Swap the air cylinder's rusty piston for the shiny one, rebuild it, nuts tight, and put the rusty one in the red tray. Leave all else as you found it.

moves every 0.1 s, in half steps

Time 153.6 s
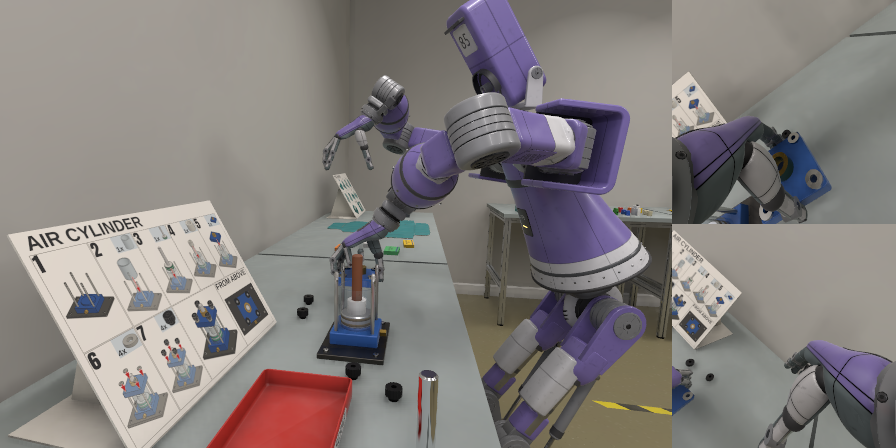C509 R509507528500600500400500503096t515488623i521606624m504606625r487607622e554484596 L514573480500600500598500480084t515502625i524402626m506403625r490458556e555493406

L501586504e488556516
L500570500e494546511
L500546497e497528508
L500522497
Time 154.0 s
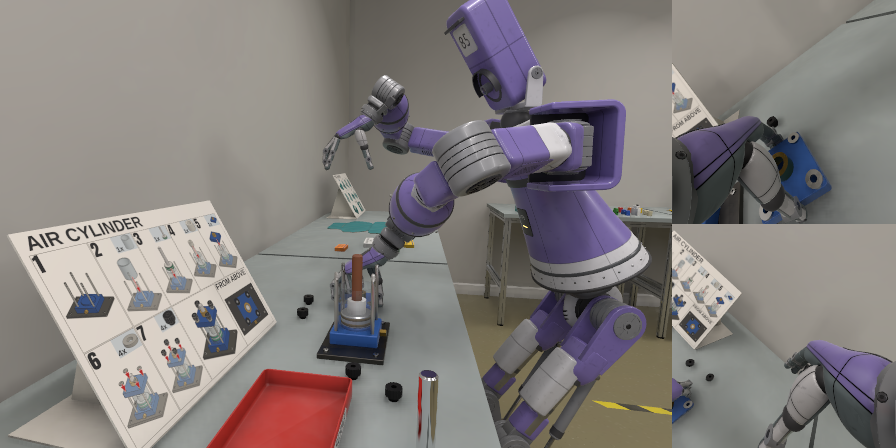C509 R509507527500600500400500503096t515488623i521606624m504606625r487607622e554484595 L515587481500600500598500480084t515502625i524402626m506403625r490458556e553503410

L500508497
hold
hold
L500502500500498500500t501475501i499514502m500511500r500499500
Lt500493501i500504501m500503500r500499500
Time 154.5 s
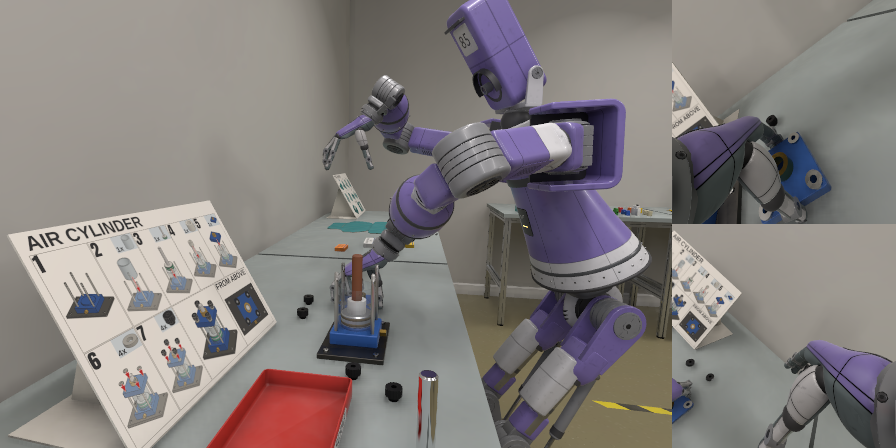C509 R509507527500600500400500503096t515488623i521606624m504606625r487607622e554484596 L514588481500600500598500480085t515502625i524402626m506403625r490457556e553504410

L502502499500502500500t500501500i500499500m500499500r500501500
L502502499500504500500i500499500m500499500r500501500
L502500499500500500500t500501500i500499500m500498500
L500498500500496500500t500501500i500498500m500498500
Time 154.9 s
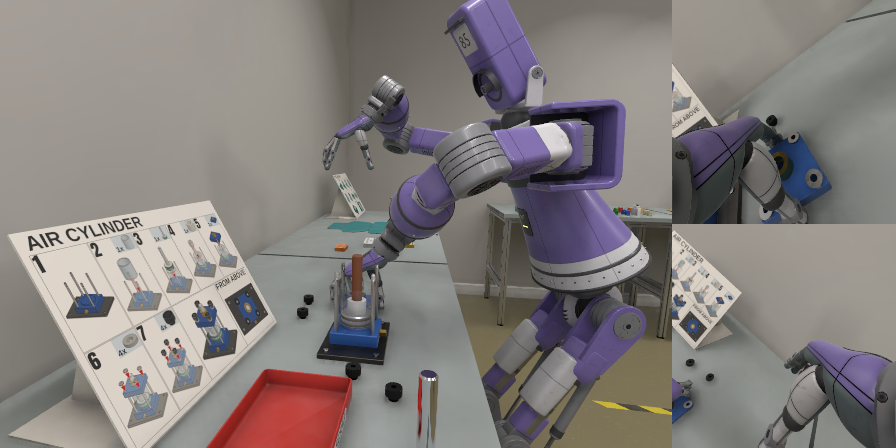C509 R509507528500600500400500503096t515488623i521606624m504606625r487607622e554484596 L515588480500600500598500480091t515505624i524399625m506400625r490458556e553504409

L500492500t500506499i500496499m500494500r500501502
L500482500500502500500t500507499i500496499m500494500r500501505
L500466500r500500507
L500454500r500501506
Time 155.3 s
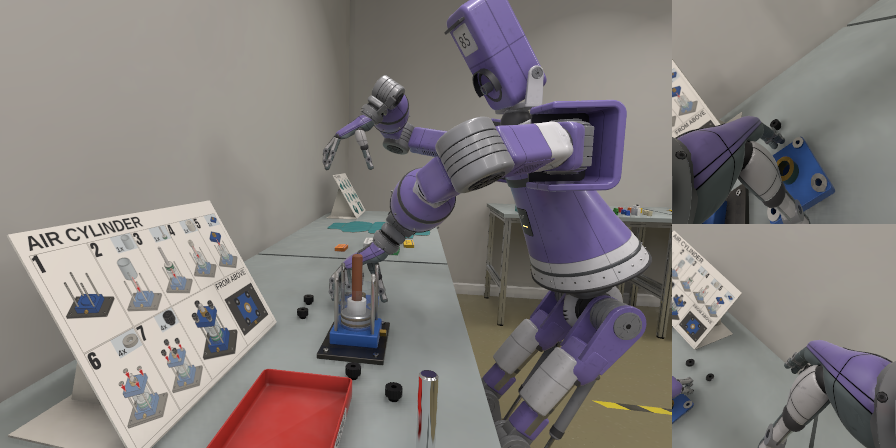C509 R509507527500600500400500503096t515488623i521606624m504606625r487607622e554484596 L515582480500600500598500480096t515512623i524394624m506394625r490459562e554502409

L500460500r500501505
L500474500e500478500
L500488500r500500502e498486501
hold
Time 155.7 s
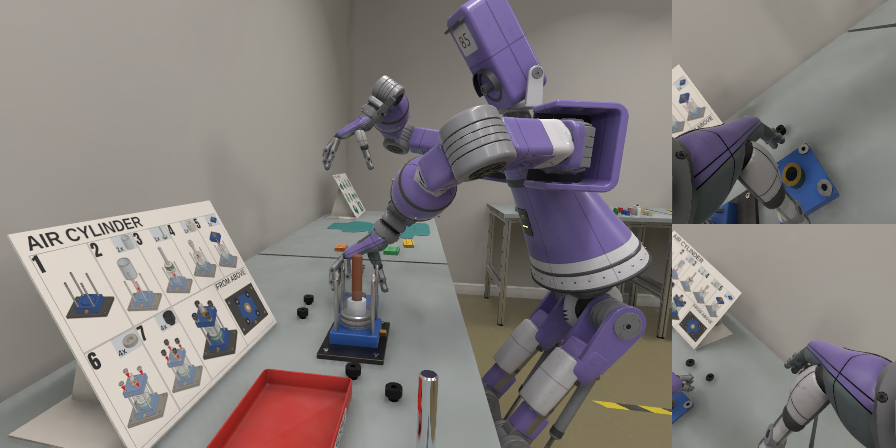C509 R509507528500600500400500503096t515488623i521606624m504606625r487607622e554484596 L515578480500600500598500480096t515512623i524394624m506394625r490460566e554498408

hold
hold
L499486498500498500500t500490501i500505501m500506500
L499468496500494500500t500485501i500511501m500511500
L497448479500488500500t500486501i500512501m500512500
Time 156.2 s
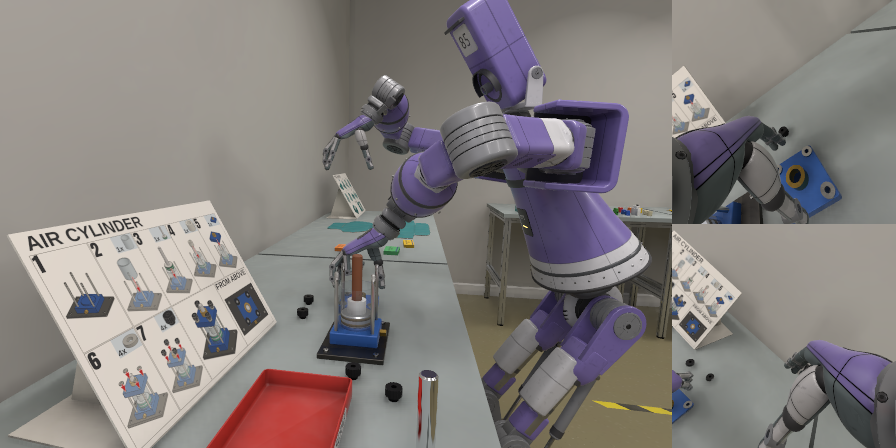C509 R509507528500600500400500503096t515488623i521606624m504606625r487607622e554484596 L514575480500600500598500481093t515506624i524398625m506398625r490460566e555496407

L498434459499482498500t500488500i500511500m500512500
L494432436499480498500t500487500i500511500m500512500e541460462
L491438420500480500500t500487500i500510500m500512500e554464452
L491442414500480500500t500488500i500511500m500512500
